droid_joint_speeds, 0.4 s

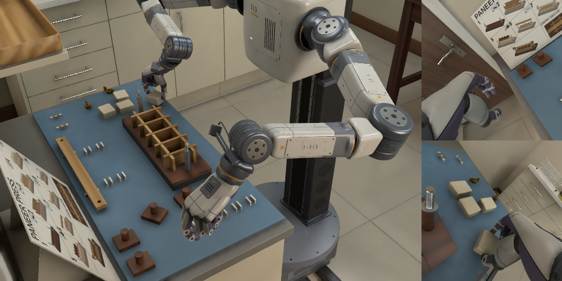R joints 71 56 -96 136 45 -114 143, 384 -270 854, 0 0 -100, 45 -89 0, 31, tips 15 14 125, 15 77 126, 6 44 70, -10 41 62, -22 39 56. L joints 61 68 -50 89 69 -66 17, 610 454 975, 0 0 -100, -100 0 0, 32, tips 15 -24 124, 24 -70 125, 7 -71 125, -10 -41 66, -21 -39 59. Torso joints 665. Base. Camera 951 1096 1758, -39 -69 -60, -86 52 -3

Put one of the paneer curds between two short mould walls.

[0.90, -0.50, -0.33, 0.04, 0.64, 0.13, 0.00, 0.84, -0.002, 0.007, -0.002, 0.000, -0.005, -0.002, 0.000, 0.000, 0.000, 0.000, 0.000, 0.000, 0.000, 0.000, 0.000, 0.01, 0.00, -0.01, 0.00, 0.00, -0.01, 0.01, 0.67, 0.000, 0.000, 0.000, 0.000, 0.000, 0.000, 0.000, 0.000, 0.000, 0.000, 0.000, 0.000, 0.000, 0.000, 0.000, -0.003, 0.000, 0.000, 0.000]
